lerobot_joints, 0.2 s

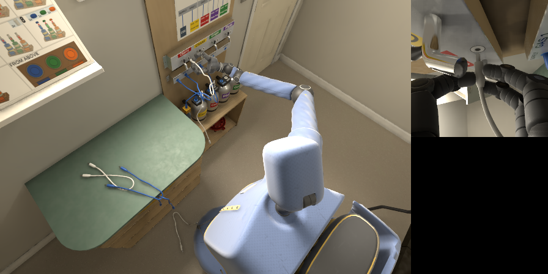R joints 48 64 -65 78 26 47 -72, 937 -464 1029, 57 77 29, -14 43 -89, 5, tips 0 -16 158, 15 13 161, -15 11 160. Torso joints 641. Base. Camera 152 232 1950, 32 -36 -88, -69 -72 5
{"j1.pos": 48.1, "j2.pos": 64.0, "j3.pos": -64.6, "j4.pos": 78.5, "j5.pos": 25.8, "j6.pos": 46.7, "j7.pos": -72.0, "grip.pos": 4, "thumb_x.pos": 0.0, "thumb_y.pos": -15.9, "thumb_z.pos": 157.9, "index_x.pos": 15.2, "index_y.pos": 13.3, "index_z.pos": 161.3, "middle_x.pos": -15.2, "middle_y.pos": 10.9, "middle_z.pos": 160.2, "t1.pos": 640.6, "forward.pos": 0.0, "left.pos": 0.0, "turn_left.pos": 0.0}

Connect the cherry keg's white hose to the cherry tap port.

{"j1.pos": 48.1, "j2.pos": 64.3, "j3.pos": -64.6, "j4.pos": 79.1, "j5.pos": 25.4, "j6.pos": 45.0, "j7.pos": -71.9, "grip.pos": 0, "thumb_x.pos": 0.0, "thumb_y.pos": -2.9, "thumb_z.pos": 150.9, "index_x.pos": 15.2, "index_y.pos": 0.3, "index_z.pos": 154.3, "middle_x.pos": -15.2, "middle_y.pos": 0.0, "middle_z.pos": 154.0, "t1.pos": 640.6, "forward.pos": 0.0, "left.pos": 0.0, "turn_left.pos": 0.0}
